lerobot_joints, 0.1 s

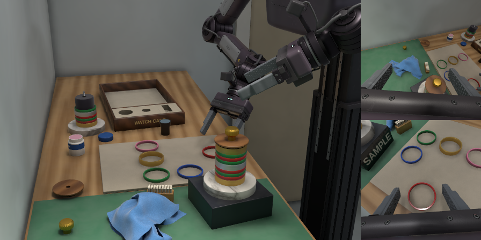R joints 16 36 -92 115 46 -50 -154, 346 6 65, 66 30 -69, 42 -91 0, 82. L joints -20 47 43 122 -74 2 -123, 458 332 323, 67 -51 -54, -61 -79 -1, 110. Torso joints 822. Base. Camera 922 1054 587, -37 -85 -37, -91 40 0
{"right_j1.pos": 16.0, "right_j2.pos": 36.3, "right_j3.pos": -91.5, "right_j4.pos": 115.2, "right_j5.pos": 45.9, "right_j6.pos": -49.8, "right_j7.pos": -154.2, "right_grip.pos": 74, "left_j1.pos": -19.6, "left_j2.pos": 46.9, "left_j3.pos": 43.1, "left_j4.pos": 122.2, "left_j5.pos": -73.8, "left_j6.pos": 2.0, "left_j7.pos": -122.7, "left_grip.pos": 100, "t1.pos": 822.3, "forward.pos": 0.0, "left.pos": 0.0, "turn_left.pos": 0.0}

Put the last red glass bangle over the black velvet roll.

{"right_j1.pos": 16.0, "right_j2.pos": 36.4, "right_j3.pos": -91.3, "right_j4.pos": 115.2, "right_j5.pos": 45.3, "right_j6.pos": -49.7, "right_j7.pos": -153.7, "right_grip.pos": 74, "left_j1.pos": -19.6, "left_j2.pos": 46.9, "left_j3.pos": 43.2, "left_j4.pos": 122.2, "left_j5.pos": -73.8, "left_j6.pos": 2.1, "left_j7.pos": -122.8, "left_grip.pos": 100, "t1.pos": 822.3, "forward.pos": 0.0, "left.pos": 0.0, "turn_left.pos": 0.0}
